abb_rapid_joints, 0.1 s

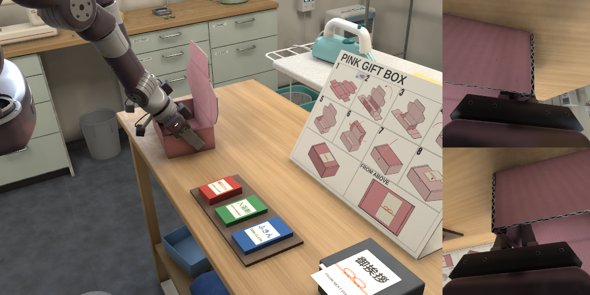R joints -26 36 79 39 80 -18 -47, 520 -41 31, 56 -7 -83, 18 98 3, 21. L joints -1 52 40 77 -13 -24 4, 552 161 24, 56 -10 -83, 18 98 1, 13. Torso joints 788. Base. Camera 122 -992 596, 39 78 -50, 87 -48 -7
T_ROB_R: MoveAbsJ [-26.0,35.5,78.8,39.5,79.9,-18.4,-47.5], vmax, fine, tool0;
T_ROB_R: g_MoveTo 21.4;
T_ROB_L: MoveAbsJ [-1.0,52.1,40.2,76.7,-12.6,-23.6,3.6], vmax, fine, tool0;
T_ROB_L: g_MoveTo 13.2;
Set_torso [788.1];
Set_base [0.0,0.0,0.0];

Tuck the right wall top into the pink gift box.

T_ROB_R: MoveAbsJ [-26.6,36.7,77.3,40.1,80.8,-19.9,-48.4], vmax, fine, tool0;
T_ROB_R: g_MoveTo 11.4;
T_ROB_L: MoveAbsJ [-1.1,53.0,40.7,76.1,-11.7,-25.0,3.1], vmax, fine, tool0;
T_ROB_L: g_MoveTo 4.1;
Set_base [0.1,-0.1,0.0];
